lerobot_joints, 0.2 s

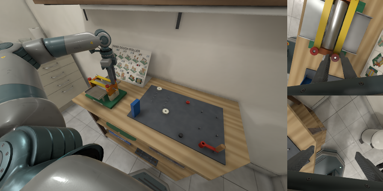R joints 72 80 -49 127 -78 110 -88, 405 -445 185, 0 0 -100, -69 -72 0, 128. L joints 118 75 -110 109 -81 94 151, 503 486 159, 0 0 -100, 89 45 0, 31. Torso joints 617. Base. Head 29 44. Camera 125 40 546, 63 35 -70, 49 -87 0
{"right_j1.pos": 71.7, "right_j2.pos": 80.2, "right_j3.pos": -48.9, "right_j4.pos": 127.3, "right_j5.pos": -78.0, "right_j6.pos": 110.0, "right_j7.pos": -88.1, "right_grip.pos": 100, "left_j1.pos": 118.0, "left_j2.pos": 74.5, "left_j3.pos": -110.3, "left_j4.pos": 109.1, "left_j5.pos": -81.1, "left_j6.pos": 94.0, "left_j7.pos": 150.7, "left_grip.pos": 25, "t1.pos": 617.2, "forward.pos": 0.0, "left.pos": 0.0, "turn_left.pos": 0.0, "pan.pos": 29.0, "tilt.pos": 44.1}

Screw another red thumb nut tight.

{"right_j1.pos": 71.7, "right_j2.pos": 80.2, "right_j3.pos": -48.9, "right_j4.pos": 127.3, "right_j5.pos": -78.0, "right_j6.pos": 110.0, "right_j7.pos": -88.1, "right_grip.pos": 100, "left_j1.pos": 118.0, "left_j2.pos": 74.6, "left_j3.pos": -110.4, "left_j4.pos": 109.2, "left_j5.pos": -81.1, "left_j6.pos": 93.9, "left_j7.pos": 121.5, "left_grip.pos": 22, "t1.pos": 617.3, "forward.pos": -0.1, "left.pos": 0.1, "turn_left.pos": 0.0, "pan.pos": 29.0, "tilt.pos": 44.1}
